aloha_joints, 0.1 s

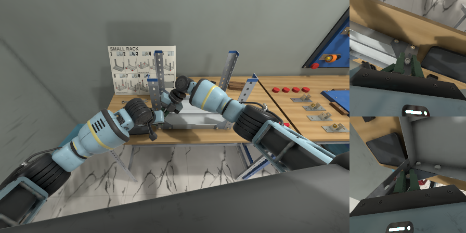R joints 81 12 -65 52 96 -74 -146, 578 -12 81, -13 62 -77, -14 -78 -61, 12. L joints 70 16 -65 91 41 -76 57, 543 -2 74, 39 -28 -88, 17 96 -23, 18. Torso joints 479. Base. Head -10 49. Camera 140 -13 577, 65 -11 -75, -17 -99 0
[1.215, 0.283, -1.138, 1.594, 0.712, -1.323, 0.996, 0.16, 1.406, 0.212, -1.135, 0.909, 1.677, -1.297, -2.546, 0.11, 0.479, 0.000, 0.000, 0.000, -0.172, 0.850]

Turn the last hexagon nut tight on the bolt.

[1.063, 0.386, -0.971, 1.606, 0.959, -1.006, 0.872, 0.16, 1.407, 0.212, -1.135, 0.913, 1.677, -1.297, -2.543, 0.00, 0.478, 0.000, 0.000, 0.000, -0.175, 0.850]
